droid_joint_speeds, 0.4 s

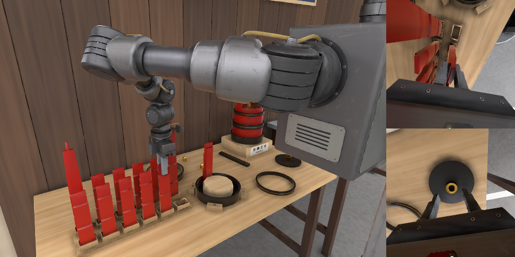R joints 81 49 -124 79 -49 2 -57, 498 -468 76, -1 0 -100, -1 -100 0, 54. L joints 98 36 -125 105 -60 -1 -114, 497 292 196, 0 0 -100, -100 1 0, 16. Torso joints 825. Base. Camera -191 620 631, 78 -52 -35, -56 -83 0

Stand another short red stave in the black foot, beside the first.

[0.00, 0.00, 0.00, -0.01, 0.00, 0.00, 0.00, 0.51, 0.25, 0.02, 0.14, 0.17, -0.21, 0.21, 0.32, 0.92, 0.000, 0.000, 0.000, 0.000]
